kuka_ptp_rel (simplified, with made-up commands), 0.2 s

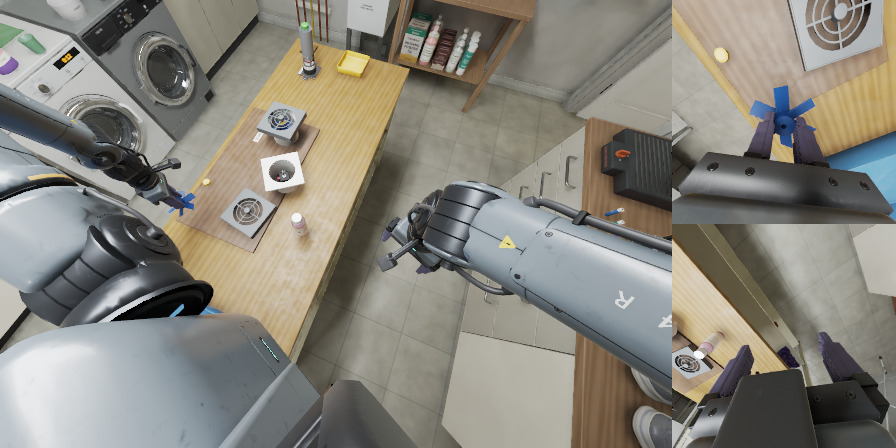R joints 135 -3 -132 112 -34 28 -158, 391 11 349, 0 0 -100, 0 -100 0, 94. L joints 8 120 -92 111 -6 9 -108, 44 645 177, 0 0 -100, -27 -96 0, 29. Torso joints 710. Base. Camera 197 39 857, 24 24 -94, 72 -70 0

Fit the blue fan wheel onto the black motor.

R: PTP_REL {A1 -0.02, A2 0.02, A3 0.03, A4 0.12, A5 0.01, A6 -0.05, A7 0.08}
L: PTP_REL {A1 -0.02, A2 0.00, A3 -0.13, A4 0.01, A5 0.08, A6 -0.01, A7 -0.05}
L: GRIP(0.0)
SET_base({forward 50.3, left -1.7, turn_left -0.19})
